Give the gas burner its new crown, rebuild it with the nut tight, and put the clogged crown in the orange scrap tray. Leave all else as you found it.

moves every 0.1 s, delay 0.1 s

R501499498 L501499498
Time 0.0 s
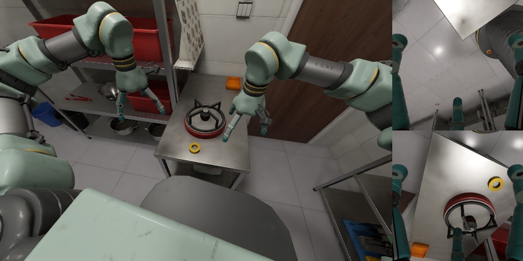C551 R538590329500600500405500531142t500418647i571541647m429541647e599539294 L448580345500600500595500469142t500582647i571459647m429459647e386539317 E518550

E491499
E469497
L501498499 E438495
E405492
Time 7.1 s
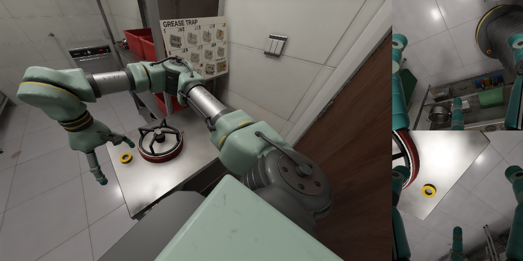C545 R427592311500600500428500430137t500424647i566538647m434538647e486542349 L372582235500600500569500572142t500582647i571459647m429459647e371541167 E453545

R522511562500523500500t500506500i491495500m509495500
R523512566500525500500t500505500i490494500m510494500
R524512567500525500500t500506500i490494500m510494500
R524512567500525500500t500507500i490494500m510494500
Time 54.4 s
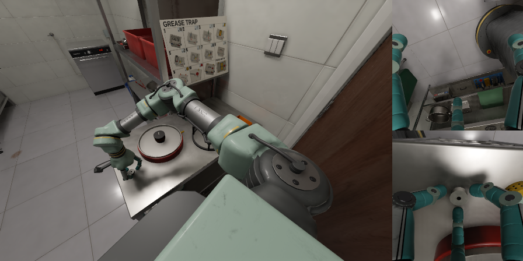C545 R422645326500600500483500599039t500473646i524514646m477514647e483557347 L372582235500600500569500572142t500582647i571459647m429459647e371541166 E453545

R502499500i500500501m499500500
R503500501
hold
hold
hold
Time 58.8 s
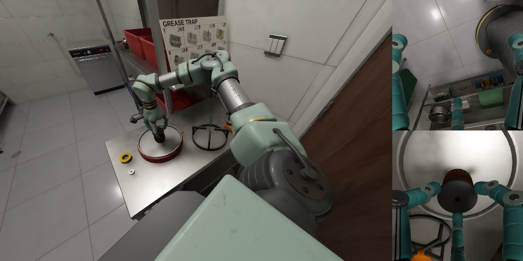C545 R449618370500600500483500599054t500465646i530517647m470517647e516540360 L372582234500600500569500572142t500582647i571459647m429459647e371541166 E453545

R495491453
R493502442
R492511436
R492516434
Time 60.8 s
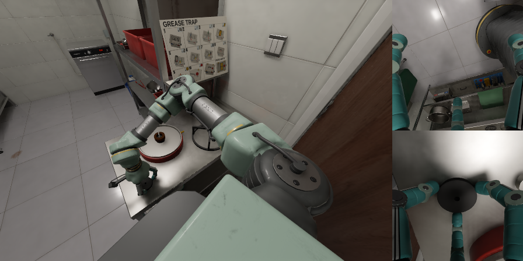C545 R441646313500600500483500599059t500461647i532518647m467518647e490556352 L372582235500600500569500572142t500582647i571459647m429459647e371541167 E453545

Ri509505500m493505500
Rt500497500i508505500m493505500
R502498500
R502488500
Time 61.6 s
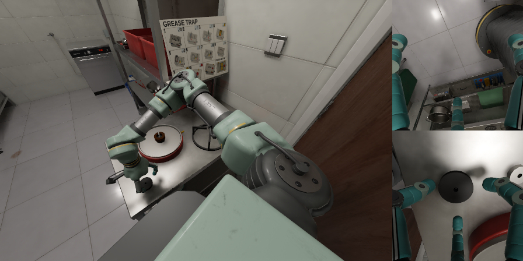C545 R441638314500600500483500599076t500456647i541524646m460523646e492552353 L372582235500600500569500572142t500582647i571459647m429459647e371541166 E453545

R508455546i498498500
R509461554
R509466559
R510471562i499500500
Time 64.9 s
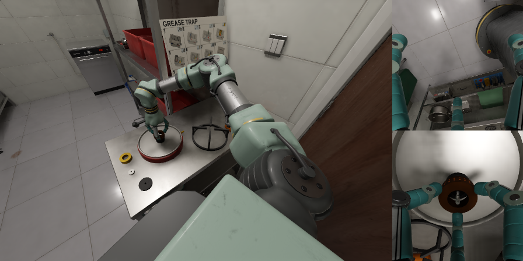C545 R449624370500600500483500599052t500467646i530518646m471517646e516542360 L372582234500600500569500572142t500582647i571459647m429459647e371541166 E453545

R521462506500510500500
R539473512500517500500
R554482518500522500500
R566490521500526500500
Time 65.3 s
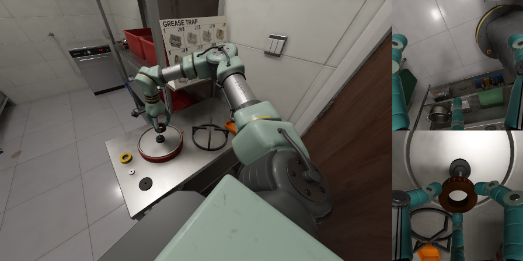C545 R454612372500600500492500600052t500467646i530518646m471517646e522535360 L372582234500600500569500572142t500582647i571459647m429459647e371541166 E453545

R570494522500527500500
R572498522500528500500
R572500522500528500500
R572502522500528500500
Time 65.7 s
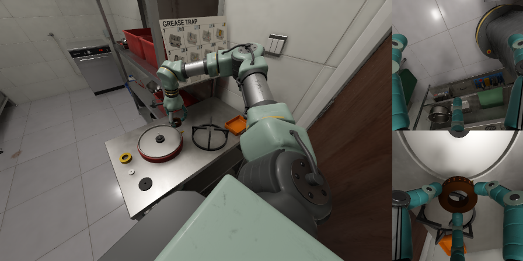C545 R475610379500600500521500598052t500467646i530518646m471517646e542535360 L372582234500600500569500572142t500582647i571459647m429459647e371541166 E453545

R571504522500528500500
R571505522500529500500
R571506522500529500500
R572507522500529499500
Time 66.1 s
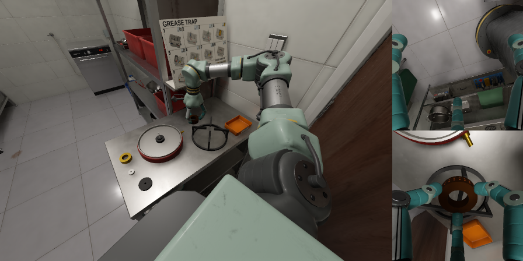C545 R498611386499600500550500587052t500467646i530518646m471517646e562540356 L372582235500600500569500572142t500582647i571459647m429459647e371541166 E453545

R572508522500528499500
R571509522500528499500
R570510522500528500500
R570511522500528500500
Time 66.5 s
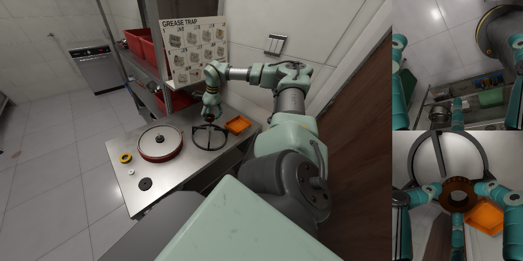C545 R520614394500600500574500567052t500467646i530518646m471517646e576546350 L372582235500600500569500572142t500582647i571459647m429459647e370541166 E453545

R570512521500528500500
R570514521500528500500
R570516521500528499500
R567518520500528499500i480487492
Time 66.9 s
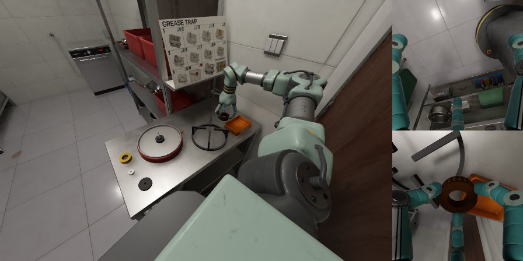C545 R543619401499600500591501541052t500467646i530518646m471517646e585552345 L372582235500600500569500572142t500582647i571459647m429459647e370541166 E453545

R563521519500526499500
R550521515501522499500
R536521510501517499500
R520514505501511500500
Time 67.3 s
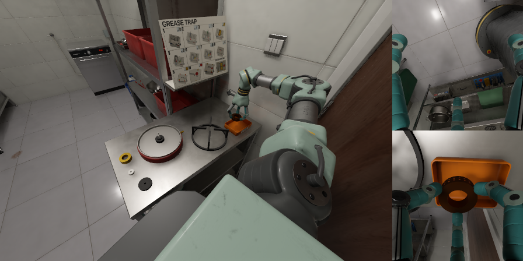C545 R563626407499600499599501513052t500467646i530517646m471517646e588554343 L372582235500600500569500572142t500582647i571459647m429459647e370541166 E453545

hold
R503500500
hold
hold
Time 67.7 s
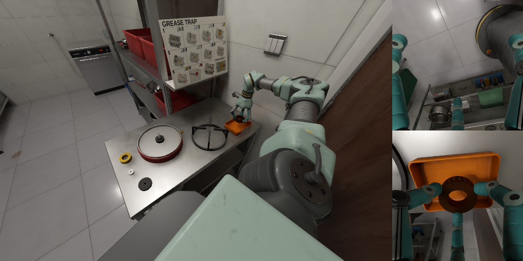C545 R568630409499600500600501503052t500467646i530517646m471517646e588555343 L372582235500600500569500572142t500582647i571459647m429459647e370541166 E453545

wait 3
R499497497
hold
R499497497
hold
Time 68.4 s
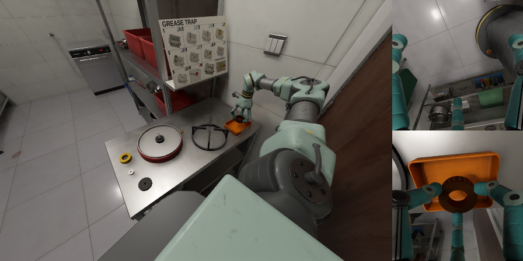C545 R568630409499600500600501503052t500467646i530517646m471517646e588555343 L372582235500600500569500572142t500582647i571459647m429459647e370541166 E453545

hold
R497507500500495500500
R494517501500491499500
R494526501500491499500
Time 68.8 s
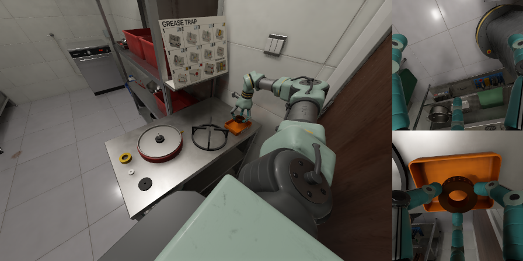C545 R567632409500600500600500507052t500467646i530517646m471517646e587555344 L372582235500600500569500572142t500582647i571459647m429459647e370541166 E453545

R496529501
R499526499500497500500
R500520499t500512496i485490494m515491494
Rt500504499i495496499m505497499
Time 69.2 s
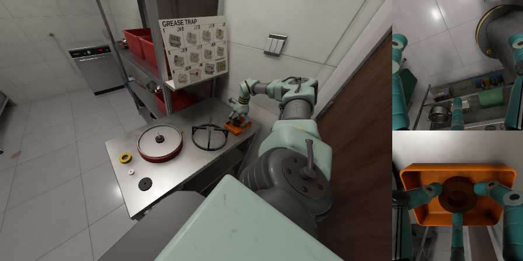C545 R566641410500600500599500512052t500467646i530517646m471517646e584555346 L372582235500600500569500572142t500582647i571459647m429459647e370541166 E453545

R500504498t500499500i501500500m499500500
Rt500498500i502501500m498501500
Rt500497500i502502500m497502500
Rt500497500i503502500m497502500
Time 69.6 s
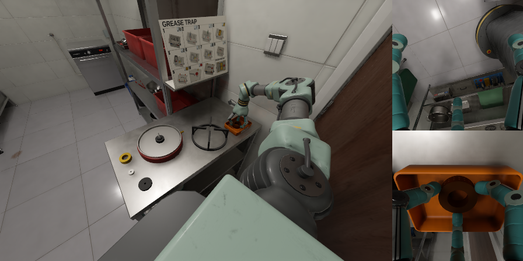C545 R566643410500600500599500512057t500464647i532518647m469518646e582556347 L372582235500600500569500572142t500582647i571459647m429459647e370541166 E453545

hold
Rt500498500
hold
R500496499
R500485499t500499500
R499473498t500496500i503502500m496502500
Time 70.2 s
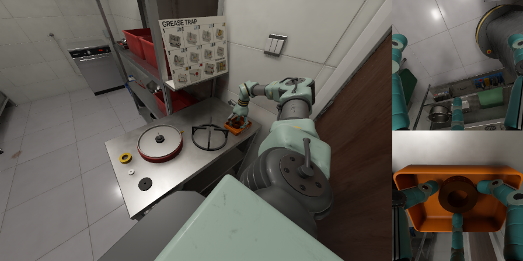C545 R566643410500600500599500512063t500461647i534520647m466519646e582556347 L372582235500600500569500572142t500582647i571459647m429459647e370541166 E453545

R493460496t500495500i504502500m496503500
R484453492
R469453486
R455458480
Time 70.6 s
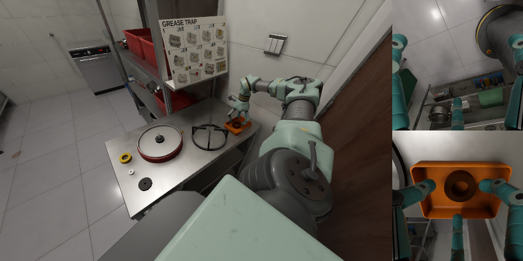C545 R563631409500600500599500513071t500456647i538522647m463522646e587554344 L372582235500600500569500572142t500582647i571459647m429459647e370541166 E453545

R444466476
R439472474
R436477473
R435481473
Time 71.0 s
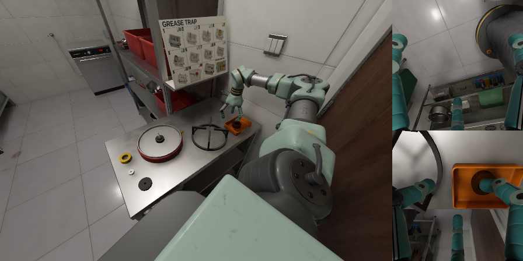C545 R548622403500600500599500513072t500456647i538522647m462522646e587553344 L372582235500600500569500572142t500582647i571459647m429459647e370541166 E453545

R434484472
R434486471
R434488471
R434489471
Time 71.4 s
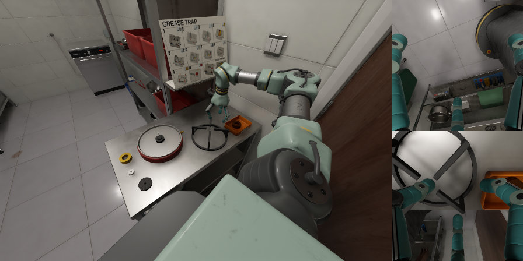C545 R527617395501600500599499512072t500456647i538522647m462522646e580550348 L372582235500600500569500572142t500582647i571459647m429459647e370541166 E453545

R433491471
R433491472500500501500
R433493472
R433494471e447488517
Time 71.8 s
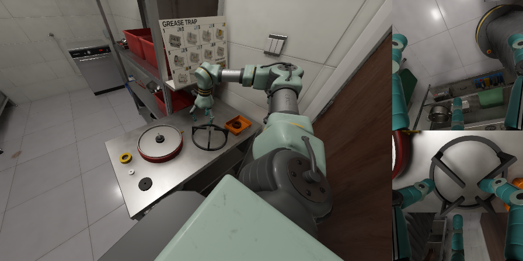C545 R506614386501600500599499512072t500456647i538522647m462522646e568547354 L372582235500600500569500572142t500582647i571459647m429459647e370541166 E453545

R433496471e445489515
R433496471
R434498471
R433499472
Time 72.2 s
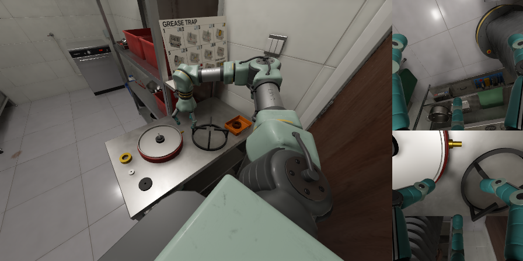C545 R485613378500600500599500512072t500456647i538522647m462522646e552543359 L372582235500600500569500572142t500582647i571459647m429459647e371541166 E453545

R433500472
R433501471
R434502471
R434504472
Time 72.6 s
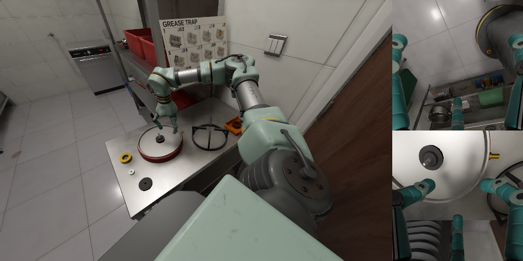C545 R463613369500600500599500512072t500456647i538522647m462522646e532543362 L372582235500600500569500572142t500582647i571459647m429459647e371541166 E453545

R434506472
R434508472
R434510472
R435513472
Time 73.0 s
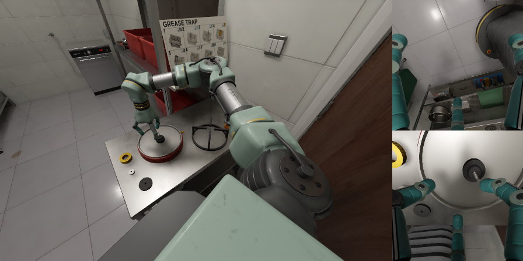C545 R442615361501600500599500512072t500456647i538522647m462522646e511544359 L372582234500600500569500572142t500582647i571459647m429459647e371541166 E453545

R436517473
R438522473
R443528476
R451533478
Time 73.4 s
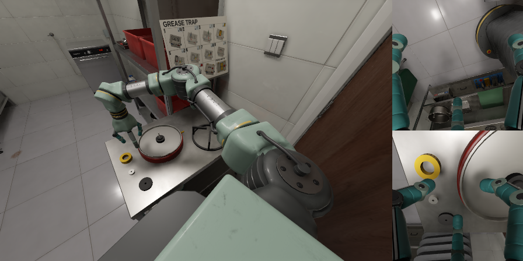C545 R421620352501600500599499512072t500456647i538522647m462522646e490548352 L372582234500600500569500572142t500582647i571459647m429459647e371541166 E453545

R465534484
R479531490
R491521496
hold
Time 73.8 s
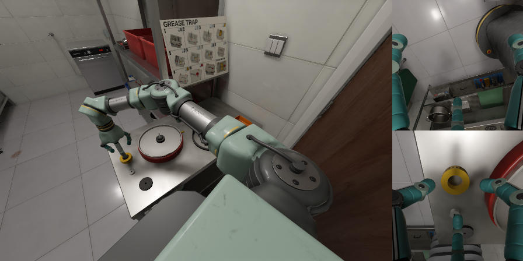C545 R407631347501600500599499512072t500456647i538522647m462522646e477556343 L373582234500600500569500572142t500582647i571459647m429459647e371541166 E453545

R500503499
hold
hold
hold
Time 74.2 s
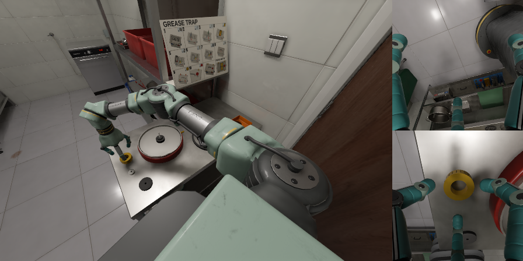C545 R406634346500600500599500512072t500456647i538522647m462522646e475559342 L373582235500600500569500572142t500582647i571459647m429459647e371541166 E453545

R502499500
hold
R503499501
R504499501
R504499501
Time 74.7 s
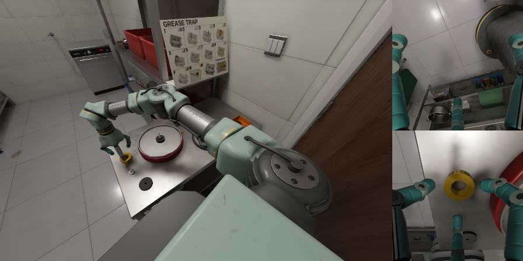C545 R406634346500600500599500512072t500456647i538522647m462522646e475559342 L372582235500600500569500572142t500582647i571459647m429459647e371541166 E453545

hold
hold
hold
R503507499
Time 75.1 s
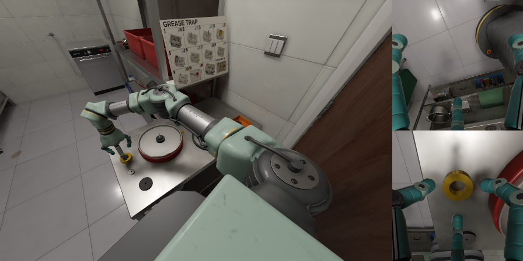C545 R407634347500600500599500512072t500456647i538522647m462522646e476559342 L372582234500600500569500572142t500582647i571459647m429459647e371541166 E453545

R504515498
R504522498
R503522499
R502520499
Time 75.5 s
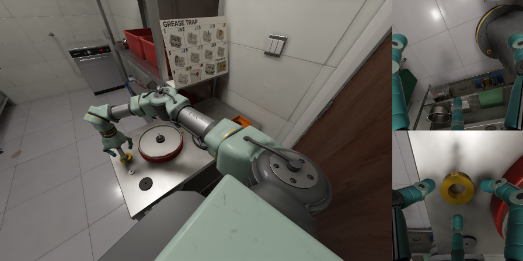C545 R407639346500600500599500512072t500456647i538522647m462522646e476561342 L372582235500600500569500572142t500582647i571459647m429459647e371541166 E453545

R502515500500499500500t500504500i496498500m503498500
Rt500505500m504497500
R502504500500500500500t500505500i496498500
Rt500505500i496498500m504497500
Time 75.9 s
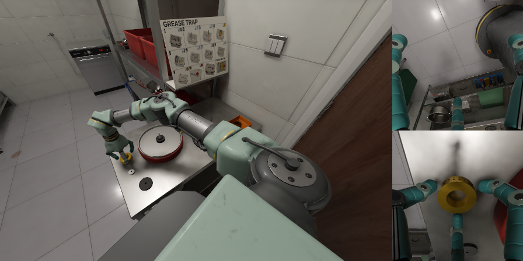C545 R407644346500600500599500513065t500460647i535520647m465520646e475565341 L372582234500600500569500572142t500582647i571459647m429459647e371541166 E453545

Rt500505500i496497500m504498500
Rt500505500i496497500m504498500
Rt500505500i496497500m504498500
Rt500499500i496498500m500500501
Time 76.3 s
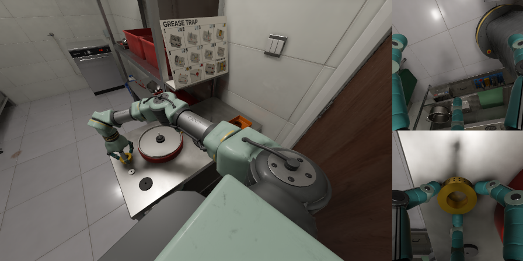C545 R407645346500600500599500513056t500464647i531518647m469518647e475565341 L372582235500600500569500572142t500582647i571459647m429459647e371541166 E453545

Rt500501500i499500500m501499500
Rt500508498i492495497m509494497
Rt500515495i484491494m517490493
Rt500519493i479488491m522487491
R502498499t500518494
Rt500517495
hold
R502496500
R502489500
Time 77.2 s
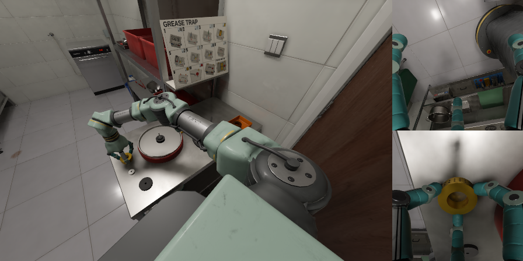C545 R407645346500600500599500512052t500467646i529517646m470518646e475565341 L372582234500600500569500572142t500582647i571459647m429459647e371541166 E453545

R503478500
R507462503
R514450507
R526444514
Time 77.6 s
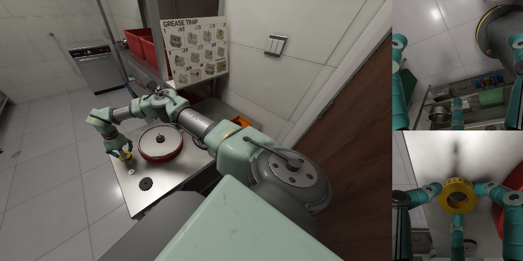C545 R408640347500600500599500513052t500467646i529517646m470518646e476562342 L373582234500600500569500572142t500582647i571459647m429459647e371541166 E453545

R537444520
R548451526
R555458530
R560467533
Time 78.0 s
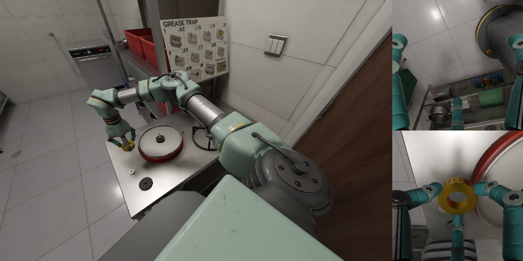C545 R417623352500600500599500512052t500467646i529517646m470518646e487550350 L373582234500600500569500572142t500582647i571459647m429459647e371541166 E453545

R562474534
R562483534
R560491533
R548502526
